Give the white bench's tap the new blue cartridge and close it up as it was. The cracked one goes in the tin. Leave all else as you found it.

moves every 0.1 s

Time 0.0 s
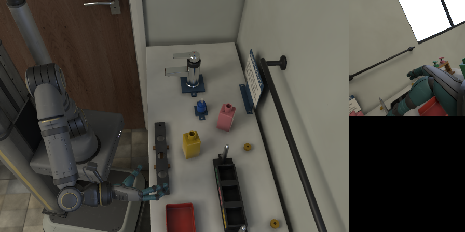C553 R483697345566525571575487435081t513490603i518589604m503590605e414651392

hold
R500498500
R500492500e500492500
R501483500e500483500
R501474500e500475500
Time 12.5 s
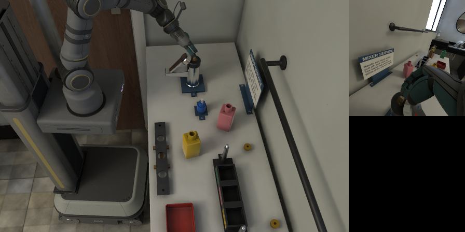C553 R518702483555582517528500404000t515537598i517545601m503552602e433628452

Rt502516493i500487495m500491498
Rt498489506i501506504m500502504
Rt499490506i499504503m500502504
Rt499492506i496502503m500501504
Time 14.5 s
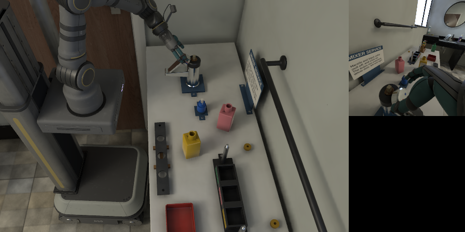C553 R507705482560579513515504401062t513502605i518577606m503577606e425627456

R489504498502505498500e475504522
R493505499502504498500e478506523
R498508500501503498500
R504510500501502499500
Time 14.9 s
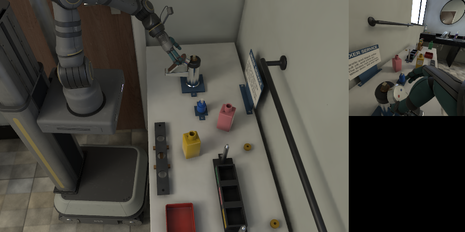C553 R504707482562577511511506401062t513502605i518577606m503577606e417629464

R508513500
R509513500
R510514501
R508511501
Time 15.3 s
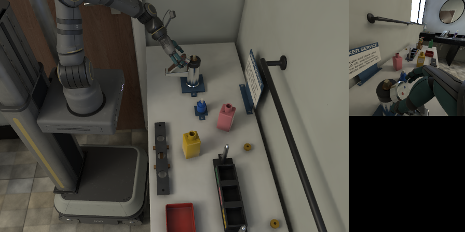C553 R507712482563577511510506401062t513502605i518577606m503577606e418631470

hold
hold
R501501499
Re497502504
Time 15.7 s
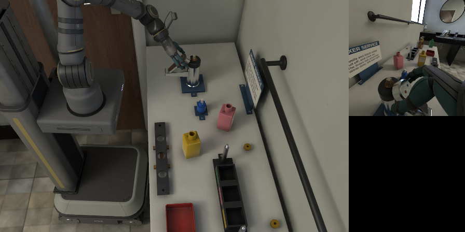C553 R508714482563577511510506401062t513502605i518577606m503577606e418633472

hold
hold
hold
hold
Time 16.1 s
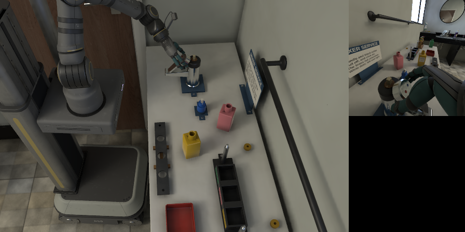C553 R508714482563577511510506401062t513502605i518577606m503577606e418633473

Rt500502500i500497500m500496500
Rt500503500i500496500m500495500
hold
Rt500503500i500496500m500495500
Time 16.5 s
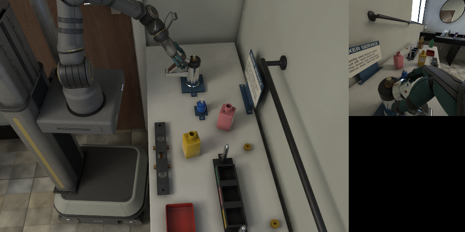C553 R508714482563577511510506401057t513504605i518574606m504572606e418633473

Rt500503500i500496500m500495500
Ri500496500m500495500
Rt500503500i500496500m500494500
Rt500503500i500495500m500494500
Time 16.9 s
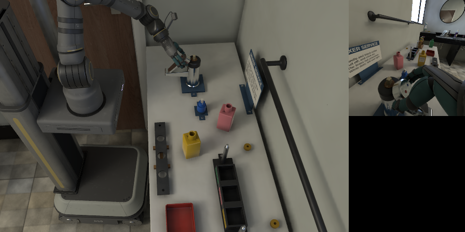C553 R508714482563577511510506401048t513507605i518569606m504566606e418633473

Ri500495500m500494500
Rt500503500i500495500m500494500
Rt500503500i500494500m500494500
Rt500504500i500494500m500499500
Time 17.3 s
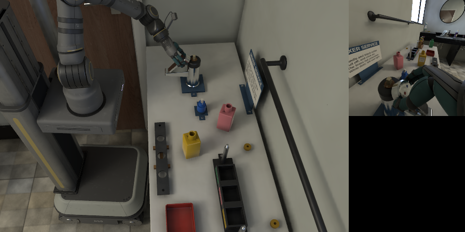C553 R508714482563577511510506401040t513509605i518563606m504560606e418633473

Rt500500499i500498500m500498499
Rt500512499i500493499m500495498
Rt501522496i500487496m500491497
Rt501520497i500488497m500493498
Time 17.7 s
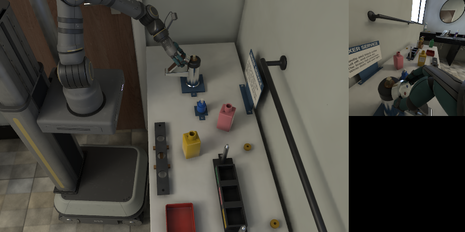C553 R508714482563577511510506401037t512510605i518561606m503559605e418633473

R500498499t502521497i499487497m500491498
R499492499500500502500
R499486499499500505500
R499482499498500510500t502521496
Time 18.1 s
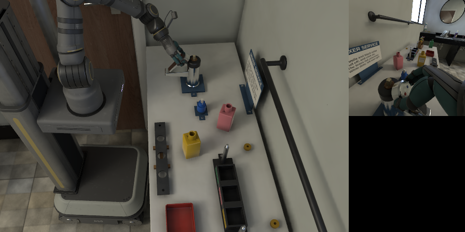C553 R508712483561578511510506401037t513510605i517561605m503558606e418632471

R500482499497500514500
R501484499497500514500t502524496i500486497m501491497
R501488499498501512500t502526494i500484495m501490496
R501492499499500508500t502529493i499482495m501489496
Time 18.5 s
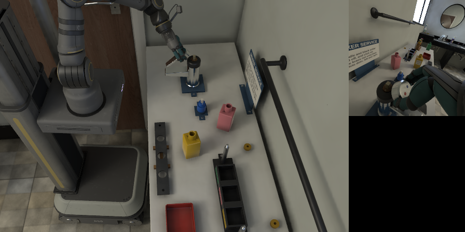C553 R507707482549587508509504400036t513510605i518561605m503558606e420631468

hold
Ri499482495
hold
hold
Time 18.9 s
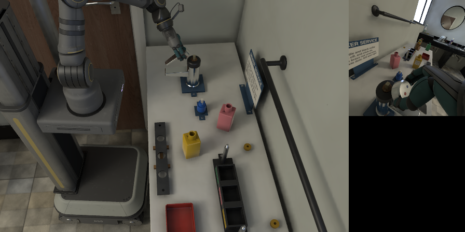C553 R507706482546589508509504400036t513511605i517560605m503558606e421631468

R495497508498497503500
R489495518497493507500
R481498531495488511500
R477505538493485513500
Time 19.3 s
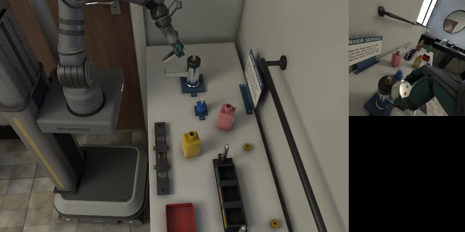C553 R504705488539592508515502401036t513511605i518560605m503558606e421631468

R477517539492483515500
R479528536492482516500
R484539529492482516500
R487546523493482516500
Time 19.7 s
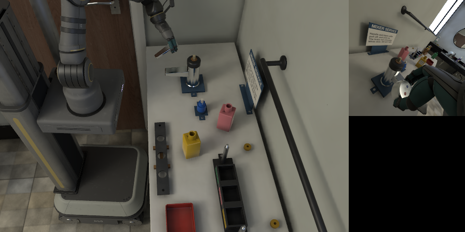C553 R496714500522598504535497406036t513511605i518560605m503558606e421635475

R492550516493482516500
R495552512493482516500
R497553508493483516500
R499552505493484515500
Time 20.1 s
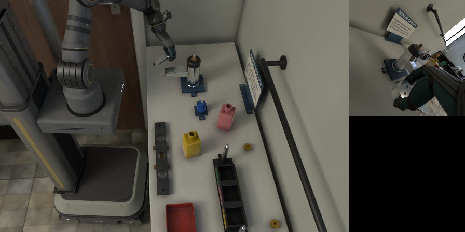C553 R493731505503600498554497416036t513511605i518560605m503558606e425642484

R500545502494487512500
R501536501496490509500
R500528500
R500522500
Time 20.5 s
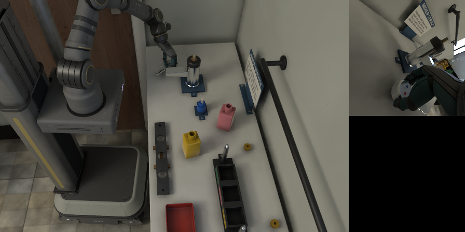C553 R493745506492599491564499423036t513511605i518560605m503558606e430649489

R500514499
hold
hold
hold
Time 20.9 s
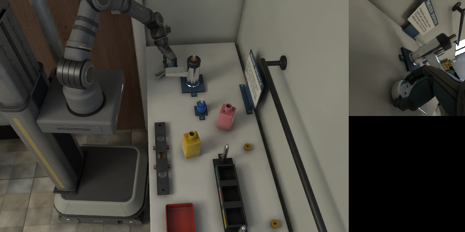C553 R493748506491599492565499424036t513511605i518561605m503558606e431651490

R500500499t501515498i500491498m500494498
Rt500499500i500499500m500499500
R500499499i500501500m500501500
Rt500499500i500502500m500502500
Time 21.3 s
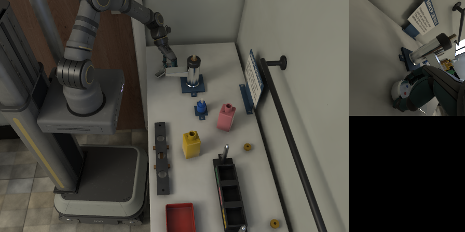C553 R493748506491599492565500424039t513508605i518562606m503559606e431651490

R500498499t500499500i500502500m500502500
R500496499t500498500i500503500m500503500
R501486499t500494500i500508500m500511500
R501473499501500499500t500490500i500513500m500516499
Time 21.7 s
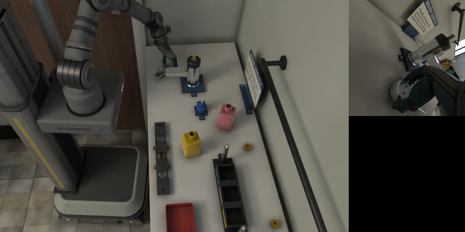C553 R493747506491599492565499424046t513506605i518566606m503564606e430650490

R501460498503503494500t500489500i500515500m500517499
R501451496506507489500t500494500
R504445492509510485500t500499500
R508443489510511482500
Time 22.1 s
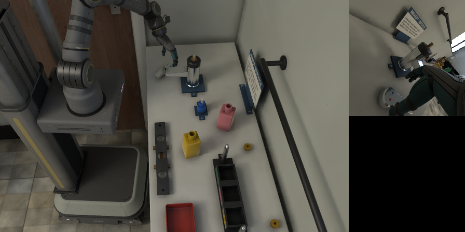C553 R493732505501600498560497420071t513497605i518580606m503580605e425642483

R514443484510512481500
R519446480510512481500
R525452474510512481500
R530459469511512481500
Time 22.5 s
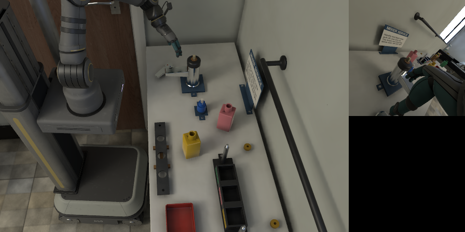C553 R500714500523597508548496412070t513498605i518581606m503581605e421633473

R535469465511512481500
R539478463510512481500
R538492465509511482500
R532505469508510484500
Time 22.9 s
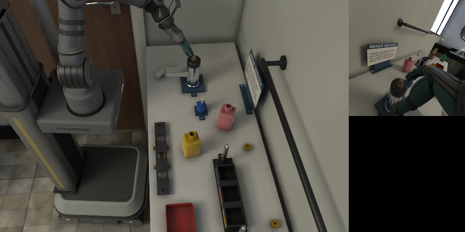C553 R513705488545588515534498406070t513498605i518581606m503581605e421631467

R521519479506507489500
R511528488504504493500
R505530495
R501527498
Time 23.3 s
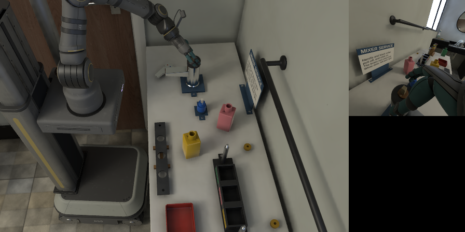C553 R518712483555582516528500404070t513498605i518581606m503581605e423634473

R500518499500500500500
hold
R500503499
hold
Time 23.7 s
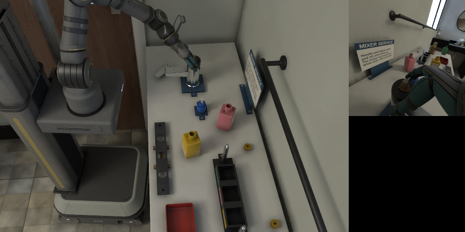C553 R518717483555582516528500404070t513498605i518581606m503581605e423636476

hold
hold
R501500499t500504500i500497500m500495500
hold
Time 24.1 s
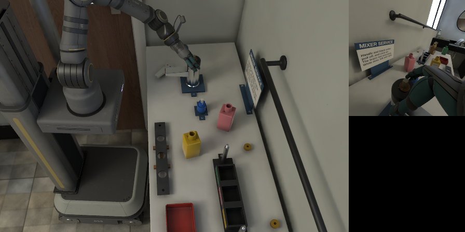C553 R518717483555582516528500404069t513499605i518580606m503580605e423636476

Rt500504500i500497500m500495500
Rt500504500i500497500m500495500
Ri500497500m500495500
Rt500503500i500497500m500495500
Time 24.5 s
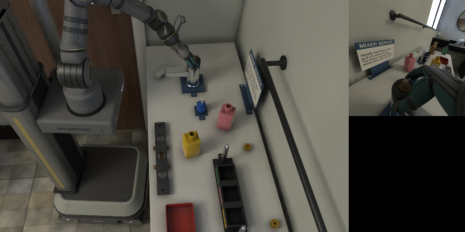C553 R519717483555582516528500404058t513504605i518576606m503573605e423636476

Rt500503500i500497500m500495500
Rt500503500i500497500m500495500
Rt500504500i500497500m501500500
Rt500499500i500497500m500501500
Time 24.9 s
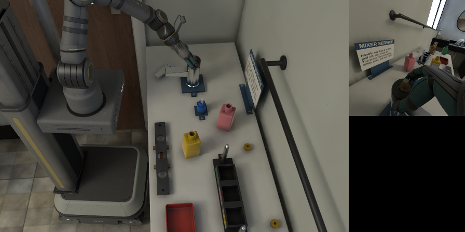C553 R519717483555582516528500404053t513505605i518572606m503570605e423636476

Ri500497500
Ri500496500
hold
Rt500508500i500496500m500497500
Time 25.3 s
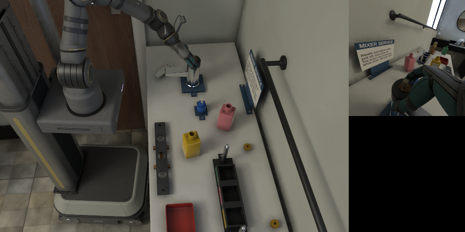C553 R519717483555582516528500404054t513504605i518570606m503572605e423636476

Rt501525497i499486498m500491498
Rt503540491i499476495m500486497
R500498499t503542487i499473493m500485496
R500494499t504543486i499471492m501483496
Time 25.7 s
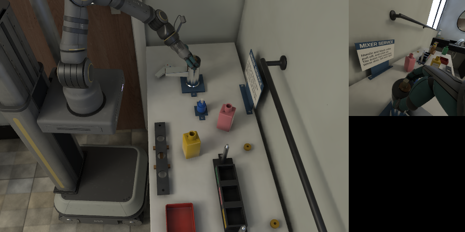C553 R519717483555582516528500404048t513508605i518569606m503570605e423636476

R500491498
R499488498m501482496
R499486498
R500488499
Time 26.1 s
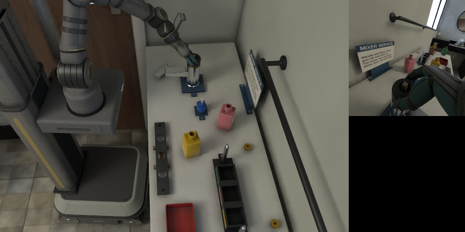C553 R518714483555582516528500404048t514508605i517568605m503569605e423634474

R500484499
R500479499
R500477499
R501478499
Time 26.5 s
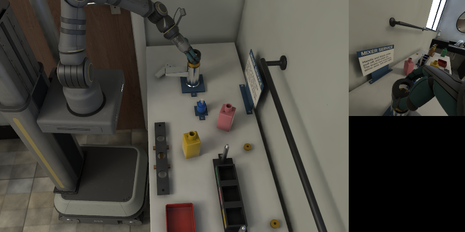C553 R518708483555582516528500404048t514508605i517568605m503569605e422632470

R501483499
R501489499
hold
hold
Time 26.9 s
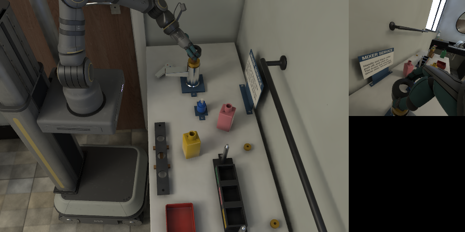C553 R518704483555582516528500404048t514508605i517568605m503569605e422631467

Rt502542486i500471492m501483496
hold
hold
R502495509500497500500t502539488i499474493m500485496
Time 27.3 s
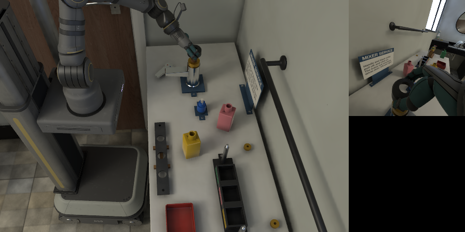C553 R518703483555582516528500404048t512508605i519568605m504570605e422631467

R504491520500494500500t502536490i498476494m500486497
R506496535500490500500t502534491i498478495
R508507547500488500500t503533493i499479496m500487498
R509521553500486500500t503532493i499480496
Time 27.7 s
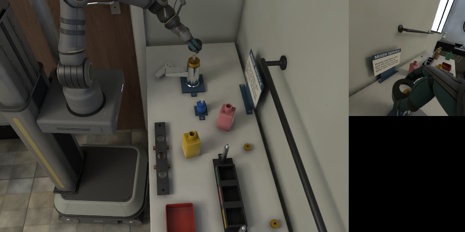C553 R520702493554582521537500407048t511508605i518568605m503569605e422632471

R510532554500485500500t503531493i499481496m501488497
R509541549501484500500t503530494
R508548544501484500500
R507555535501484500500
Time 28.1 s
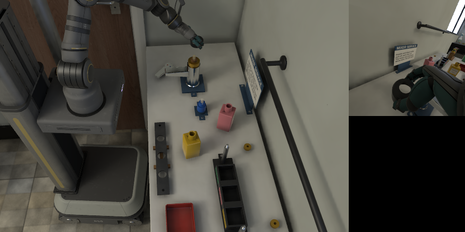C553 R523715511549582530553500415048t512507604i518568605m504569605e425641482

R506559528501484500500t503530494i499482497m500489498
R504561519500484500500
R503560512500486500500t503529494
R501551506500489500500
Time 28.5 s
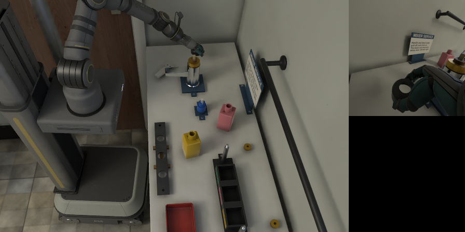C553 R524735519543582538567499426049t513507604i518568605m503569605e428652492

R501540502501492501500
R500529500
R500522499e496521512
R500513499e495516509
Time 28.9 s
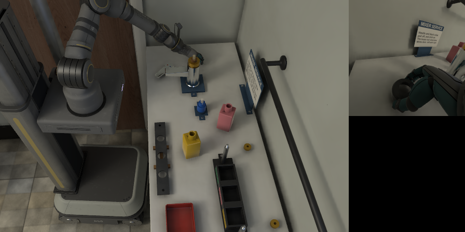C553 R524747520540582541572500430049t513507604i517568605m503569605e428661497

Re496509505
hold
R500502499500500500500
hold
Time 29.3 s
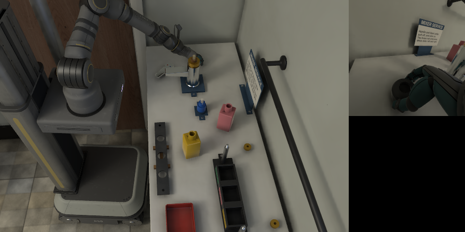C553 R524748520540582541572500430049t513507604i517568605m504569605e426663498

hold
Rt501529495i500482497
Rt500515499i500491499m500495500
Rt501500500i499500500m500499500
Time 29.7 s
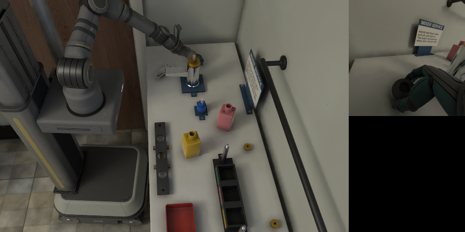C553 R524748520540582541572499431049t513507605i518568605m504569605e426663499

R501501500t500499500i499501500m500501500
R501500500t500499500i500502500m500502500
Rt500499500i500502500m500503500
R501499499t500499500i500503500m500504501
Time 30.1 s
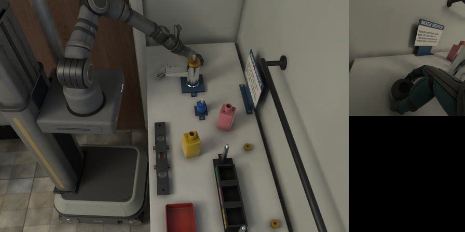C553 R524748520540582541572500430054t513503604i518570605m504570604e426663499

R501492499t500494500i500508500m499510501
R500481499i500509500m499514501
R500470499500503502500t499496500m499509500
R500463499499509505500m500501500
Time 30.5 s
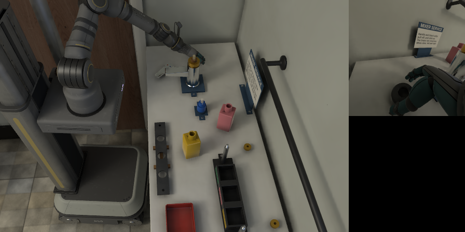C553 R524743520540582541571500430070t513498604i518579605m503582606e426659496

R501459498498515509500t500501500e520467473
R501456497497519511500t500501500e522473474
R500454495497521512500
R499454492497522512500
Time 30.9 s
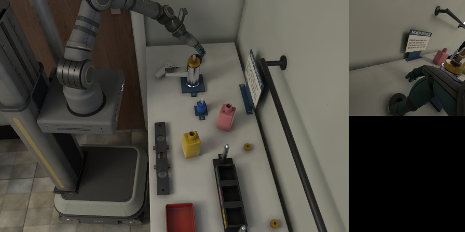C553 R525729519538587531556505417068t513499604i518579605m504580606e433650488

R498456489498522513500
R498457485498521513500
R497460481497521513500
R497462477497521513500
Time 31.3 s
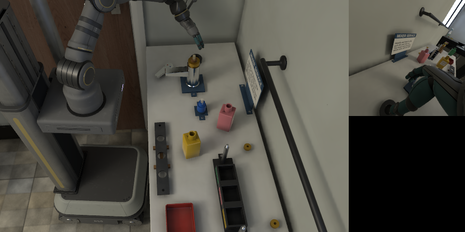C553 R524715515531593520533509406068t513499604i518579605m504580606e438648484

R497466472497521513500
R496470467497522513500
R496476463497522513500
R495483460497522512500
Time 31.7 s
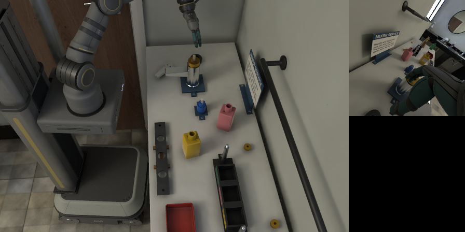C553 R522705504521597510507509401068t513499604i518579605m504580606e443649482

R495490458497521512500
R495497457497521512500
R495506459497521512500
R496515463497520512500
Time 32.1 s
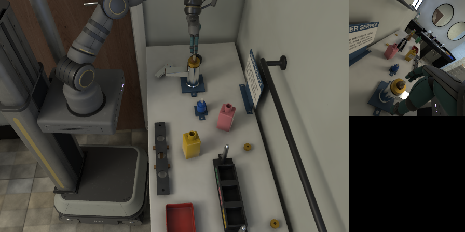C553 R520703490509600503481505402068t513499604i518579605m504580606e449650479

R497523472498516510500
R499530483499510506500
R499532492499505503500
R500529497
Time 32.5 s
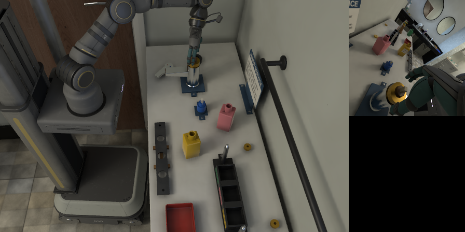C553 R519712483500600500467500406068t513499604i518579605m504580606e454654478

R500521499
R500513499
hold
hold
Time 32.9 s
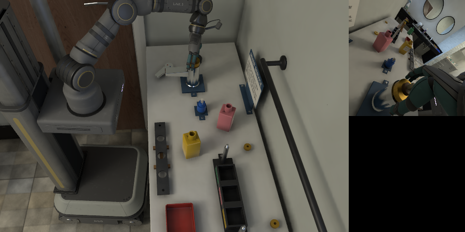C553 R519718483500600500466500406068t513499604i518579605m504580606e454656479

hold
hold
R499498500
R498497500
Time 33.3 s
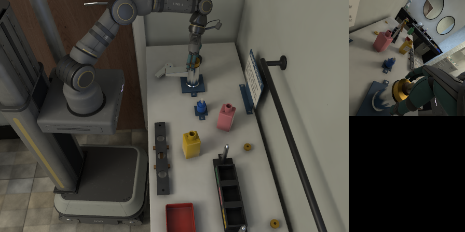C553 R519718483500600500466500406068t513499604i518579605m504580606e454656479

hold
R499498500
hold
hold
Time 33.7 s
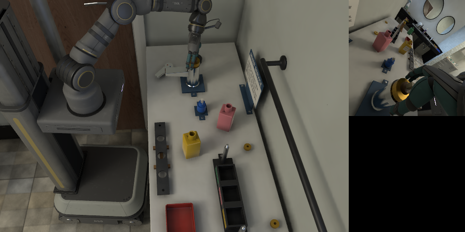C553 R518717484500600500466500406068t513499604i518579605m504580606e454655479

hold
Rt500503500i500498500m500498500
Rt500505500i500495500m500496500
Rt500505500m500496500
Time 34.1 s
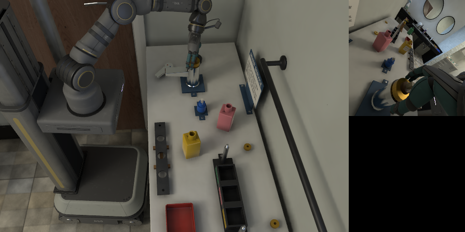C553 R518717484500600500466500406064t513501605i518577605m504578606e454655479

Rt500505500i500496500m500495500
Rt500505500i500495500m500495500
Rt500505500m500495500
Rt500505500i500495500m500495500
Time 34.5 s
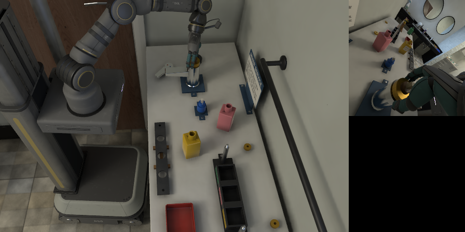C553 R518717484500600500466500406052t513507605i518571605m504572606e454655479

Rt500504500i500495500m500495500
Rt500504500i500495500m500495500
Rt500504500i500501500m500494500
Rt500504500i500501500m500494500
